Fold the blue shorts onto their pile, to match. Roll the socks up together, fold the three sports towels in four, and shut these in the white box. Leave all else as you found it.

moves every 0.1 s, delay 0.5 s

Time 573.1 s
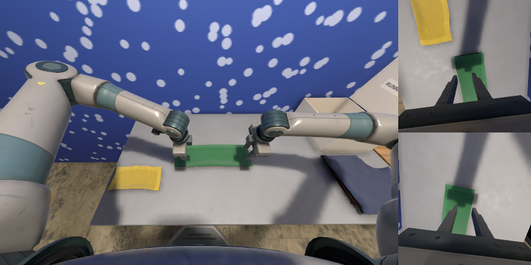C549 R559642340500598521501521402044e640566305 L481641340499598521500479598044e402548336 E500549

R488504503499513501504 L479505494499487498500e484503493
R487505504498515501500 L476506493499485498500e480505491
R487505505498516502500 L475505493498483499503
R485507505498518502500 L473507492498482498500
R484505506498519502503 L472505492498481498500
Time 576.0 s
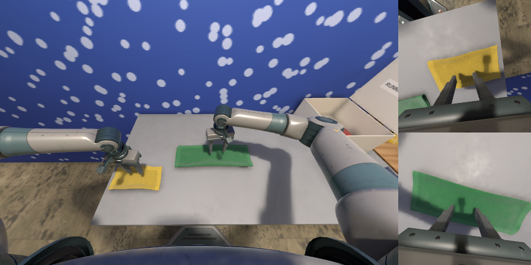C549 R524661355501600501400501492064e604590326 L419661324499600501400499506050e347562289 E500549

R500515500 L501515499
R501515499 L501515499
R501513499 L501513499
R501510499 L501510498
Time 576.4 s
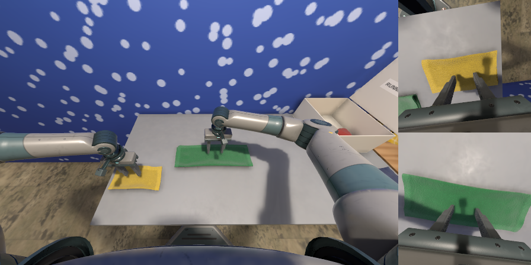C549 R523665356500600500400500499064e602592326 L416665323500600500400500498053e347564287 E500549

hold
L501502499500500500497
hold
R501502499500500500490 L500502499500500500493
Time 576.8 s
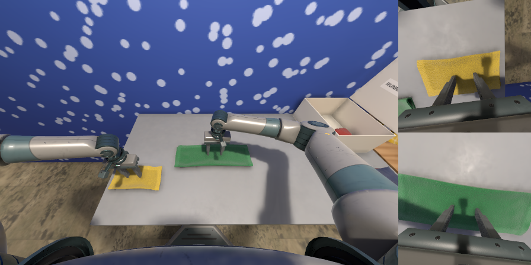C549 R523670356500600500400500499064e602594325 L416670323500600500400500498053e348567288 E500549

R501502499500500500490
hold
R501502498500500500504
R501502498500500500494 L500502499500500500495
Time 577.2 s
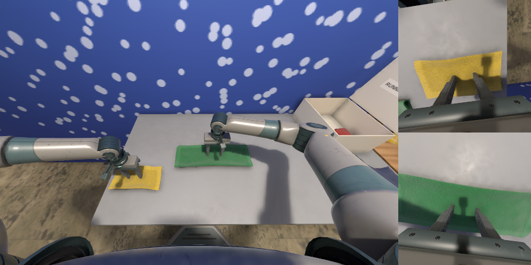C549 R523672357500600500400500499064e601595326 L416672323500600500400500498050e348567289 E500549

R501501499500500500490
R501501499500500500490
hold
R501502499500500500494 L500501499500500500492
